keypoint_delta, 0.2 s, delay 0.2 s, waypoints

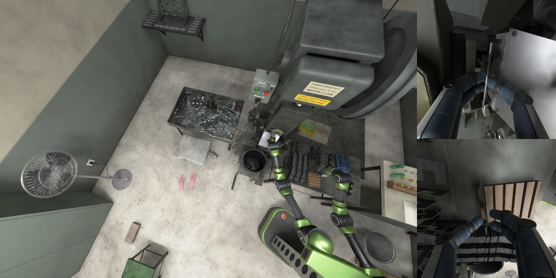R 891 1377 137, -11 99 -1, -19 -3 -98, 12, tips 0 -15 145, 12 14 146, -12 14 146. L 534 1359 523, 32 32 89, -9 95 -30, 0, tips 0 7 144, 12 -5 146, -12 -6 146. Base. Camera 2167, -8 94 33, 100 9 0

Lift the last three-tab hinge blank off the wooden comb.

R499523501496500494497499503t500500500i500499500m500499500 L502503511t500476486i500523487m500519490 B500500500
